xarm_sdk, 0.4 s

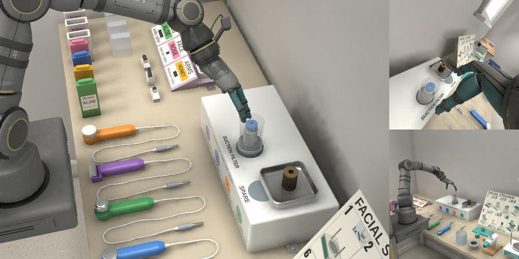R 549 0 153, 27 2 -96, 20 -98 3, 81, tips 12 -11 103, 18 88 105, 4 89 105. Base. Camera 248 -866 960, 17 70 -70, 97 -25 -1
arm.set_servo_cartesian([548.6, 0.3, 152.7, 178.1, -15.6, 11.9])
arm.set_gripper_position(850)
arm.move_thumb(12.3, -10.5, 103.1)
arm.move_index(18.1, 87.6, 104.8)
arm.move_middle(3.8, 89.4, 105.5)
base.move(0.0, 0.0, 0.0)

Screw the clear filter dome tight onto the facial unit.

arm.set_servo_cartesian([480.0, 0.0, 178.8, 180.2, -37.1, 2.1])
arm.move_thumb(12.1, -10.7, 103.1)
arm.move_index(18.1, 89.6, 104.6)
arm.move_middle(3.7, 89.6, 105.4)
base.move(-0.1, 0.0, 0.0)
